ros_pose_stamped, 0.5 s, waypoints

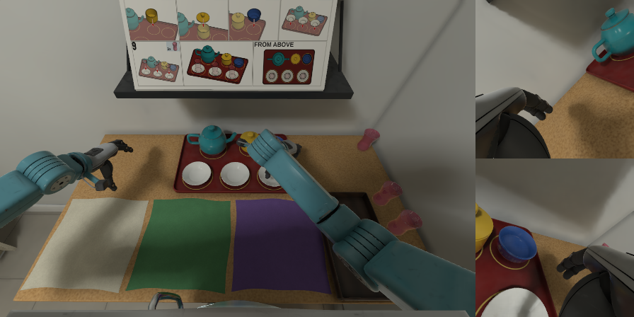R 529 -141 64, 5 -5 -100, 68 -73 7, 96, tips 15 -16 121, 21 110 121, 4 111 123. L 493 358 93, 17 -1 -98, -98 9 -17, 96, tips 16 18 119, 21 -111 121, 4 -112 122. Base. Head 0 52. Camera 124 0 614, 61 0 -79, 0 -100 0
right_pose: {position: {x: 0.5289, y: -0.1415, z: 0.0642}, orientation: {x: 0.931, y: 0.363, z: 0.013, w: 0.034}}
right_gripper: {position: 0.0960}
right_thumb: {thumb_x: 0.0154, thumb_y: -0.0155, thumb_z: 0.1208}
right_index: {index_x: 0.0214, index_y: 0.1104, index_z: 0.1209}
right_middle: {middle_x: 0.0043, middle_y: 0.1106, middle_z: 0.1226}
left_pose: {position: {x: 0.4931, y: 0.3578, z: 0.0927}, orientation: {x: -0.672, y: 0.735, z: -0.064, w: 0.059}}
left_gripper: {position: 0.0960}
left_thumb: {thumb_x: 0.0155, thumb_y: 0.0182, thumb_z: 0.1193}
left_index: {index_x: 0.0214, index_y: -0.1114, index_z: 0.1212}
left_middle: {middle_x: 0.0038, middle_y: -0.1122, middle_z: 0.1224}
base: {forward: 0.0000, left: 0.0000, turn_left: 0.000}
head: {pan: 0.001, tilt: 0.909}

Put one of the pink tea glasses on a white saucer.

right_pose: {position: {x: 0.5567, y: -0.2406, z: 0.0904}, orientation: {x: 0.887, y: 0.457, z: 0.026, w: 0.058}}
right_thumb: {thumb_x: 0.0154, thumb_y: -0.0113, thumb_z: 0.1229}
right_index: {index_x: 0.0213, index_y: 0.1081, index_z: 0.1225}
right_middle: {middle_x: 0.0043, middle_y: 0.1055, middle_z: 0.1252}
left_pose: {position: {x: 0.4931, y: 0.3576, z: 0.0928}, orientation: {x: -0.672, y: 0.735, z: -0.063, w: 0.059}}
left_thumb: {thumb_x: 0.0156, thumb_y: 0.0182, thumb_z: 0.1193}
left_index: {index_x: 0.0213, index_y: -0.1112, index_z: 0.1213}
left_middle: {middle_x: 0.0038, middle_y: -0.1122, middle_z: 0.1223}
base: {forward: -0.0001, left: 0.0000, turn_left: 0.000}
